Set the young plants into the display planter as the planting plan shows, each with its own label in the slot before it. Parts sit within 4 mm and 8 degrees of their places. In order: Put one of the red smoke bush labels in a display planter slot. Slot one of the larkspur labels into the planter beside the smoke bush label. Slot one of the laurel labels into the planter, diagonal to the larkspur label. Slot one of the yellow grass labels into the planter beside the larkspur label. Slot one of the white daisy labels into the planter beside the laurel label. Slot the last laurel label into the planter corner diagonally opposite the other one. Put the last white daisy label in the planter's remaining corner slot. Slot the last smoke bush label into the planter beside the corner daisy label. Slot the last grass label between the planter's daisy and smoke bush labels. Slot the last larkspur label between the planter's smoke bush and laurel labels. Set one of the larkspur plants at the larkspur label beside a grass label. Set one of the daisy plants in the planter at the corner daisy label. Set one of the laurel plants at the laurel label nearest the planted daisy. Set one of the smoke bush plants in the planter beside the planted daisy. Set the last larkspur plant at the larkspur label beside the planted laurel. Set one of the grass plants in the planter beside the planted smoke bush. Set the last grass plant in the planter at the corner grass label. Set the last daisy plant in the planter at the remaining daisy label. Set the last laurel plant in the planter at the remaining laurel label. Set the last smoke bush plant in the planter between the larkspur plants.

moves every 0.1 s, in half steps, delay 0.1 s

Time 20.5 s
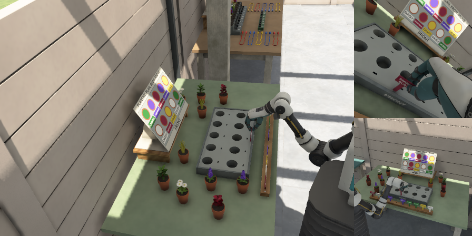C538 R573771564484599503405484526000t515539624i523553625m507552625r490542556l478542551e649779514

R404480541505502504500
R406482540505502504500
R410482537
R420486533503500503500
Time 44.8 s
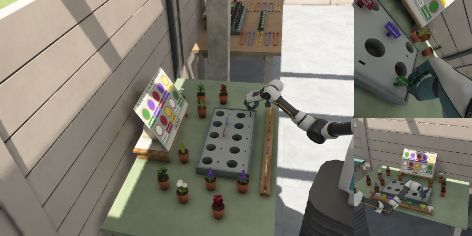C538 R585780617501595530406491533000t515539624i524552625m506554625r490543556l478542551e653763538

R500506496
R500506496
hold
R501500498
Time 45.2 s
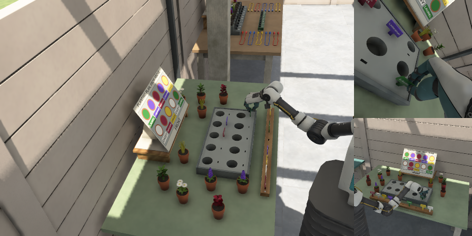C538 R585782617501596530406491533000t515539624i524552625m506554625r490543556l478542551e653764537

hold
hold
Rt504517494i497490496m500493497
Rt501507498i499496499m500497499
Rt500499500i500501500m500501500
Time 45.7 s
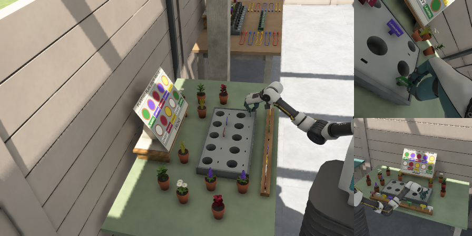C538 R585782617501595530406491533000t515539624i524552626m506554625r490543556l478542551e653764537

Rt500497500i500503500m499503500
Rt500497500i500504500m500503500
Ri500502500
Ri500504500m500501500r500499501l500499501
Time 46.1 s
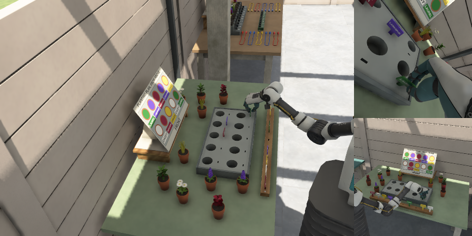C538 R585783617501596530406491533005t515536624i524556626m506557625r490543556l478542551e653764537

Rm500501500r500499502
R500494496t500498500i500504500m500503500r500498506l501498505
R501478496t500495500i500505500m500505500r500499504l501499504
R501460496r500499507l501498504
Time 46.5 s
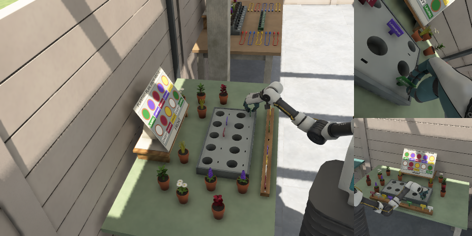C538 R585782617501596530406491533010t514535624i524559626m506559625r490541559l478540554e653764537

R510452497503500497500m500503500r500499505l500499505
R524462494505498493500
R549474491509496488500
R574486488513496484500r500500501
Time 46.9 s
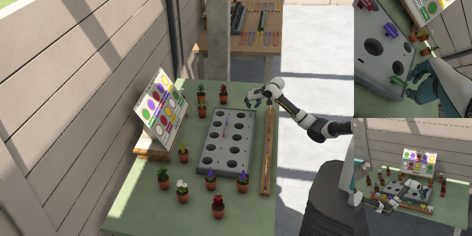C538 R589775617504595532405493532017t514531624i524563626m506563625r490540565l478539559e653763539

R589494486516496481500
R591498487517494479500
R580500489514494482500
R558500491510496487500
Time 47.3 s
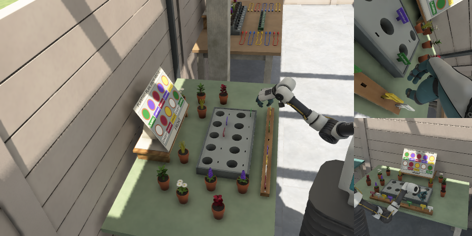C538 R607774616515589543404502528017t515531624i524563626m506563625r490540566l478539560e669767539

R533498494506500491500
R513498494
hold
hold
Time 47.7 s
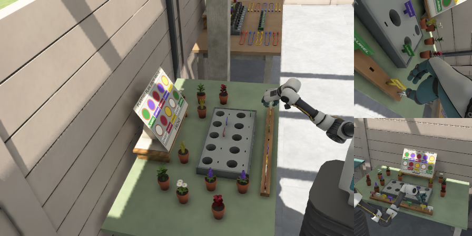C538 R613774615519587546404506528017t515531624i524563626m506563625r490540566l478539560e677767540

R501512498
R501528498500498500500
R501538498
R501534498t500505500i500494500m500496500
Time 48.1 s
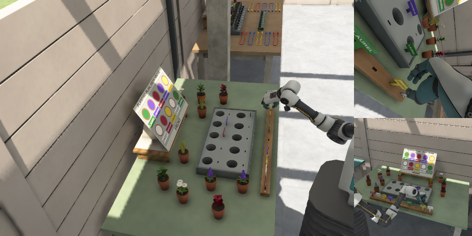C538 R613778615518587546404506527017t515531624i524563626m506563625r490540566l478539560e678768539

R501528498
R501518498i500494500m500495500
Rt500504500i500493499m500495500
R501500496t500504500i500494500m500495500
